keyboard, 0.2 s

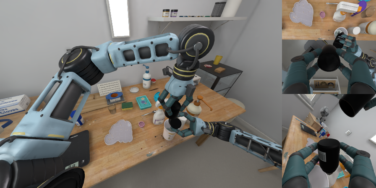R 169 409 277, -98 0 22, 16 -70 69, 46, tips 18 -31 131, 19 31 131, -19 31 131, -19 -31 131. L 121 265 247, 0 100 0, 93 0 38, 32, tips 19 24 130, 19 -24 131, -19 -25 130, -19 25 131. Base. Head 23 39. Camera 619, 0 63 78, 100 0 0

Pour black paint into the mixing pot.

R> a5 r3 s4 i15 l3 x15 ring 0 -2 0 L> x15 index 0 0 -1 middle 0 0 -1 ring 0 0 -1
